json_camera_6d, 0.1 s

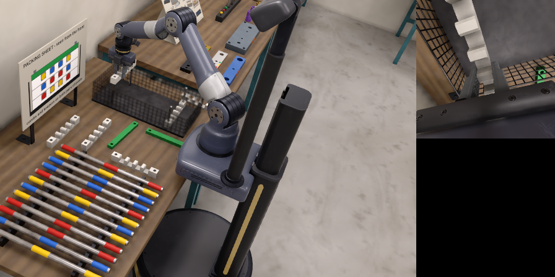R -395 -289 2073, -21 74 64, 91 38 -14, 24. Base. Camera 2137, 21 -74 -64
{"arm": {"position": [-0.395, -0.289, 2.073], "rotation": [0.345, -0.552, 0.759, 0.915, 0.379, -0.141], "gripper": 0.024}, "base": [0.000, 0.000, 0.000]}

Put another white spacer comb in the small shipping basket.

{"arm": {"position": [-0.399, -0.273, 2.086], "rotation": [0.345, -0.553, 0.758, 0.915, 0.379, -0.140], "gripper": 0.000}, "base": [0.000, 0.000, 0.000]}
